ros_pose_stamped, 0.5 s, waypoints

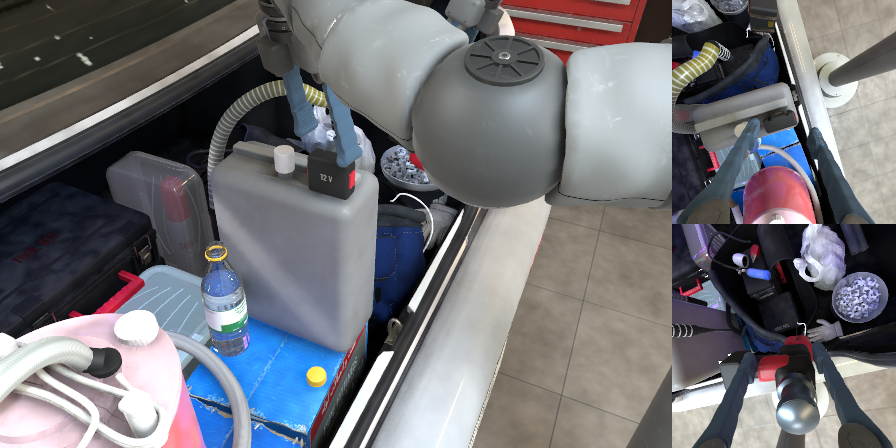R 451 -367 495, 33 3 -94, -41 -90 -17, 86. L 574 -38 561, -16 -18 -97, -74 67 0, 75. Camera 440 584 922, 15 -77 -62, -98 -19 0
right_pose: {position: {x: 0.4509, y: -0.3666, z: 0.4950}, orientation: {x: -0.960, y: 0.220, z: -0.161, w: 0.053}}
right_gripper: {position: 0.0864}
left_pose: {position: {x: 0.5744, y: -0.0379, z: 0.5614}, orientation: {x: 0.404, y: -0.907, z: 0.050, w: 0.110}}
left_gripper: {position: 0.0752}

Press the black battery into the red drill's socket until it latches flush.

right_pose: {position: {x: 0.4502, y: -0.3664, z: 0.4984}, orientation: {x: -0.961, y: 0.221, z: -0.159, w: 0.056}}
right_gripper: {position: 0.0700}
left_pose: {position: {x: 0.5765, y: -0.0304, z: 0.5611}, orientation: {x: 0.598, y: -0.791, z: 0.079, w: 0.104}}
left_gripper: {position: 0.0751}
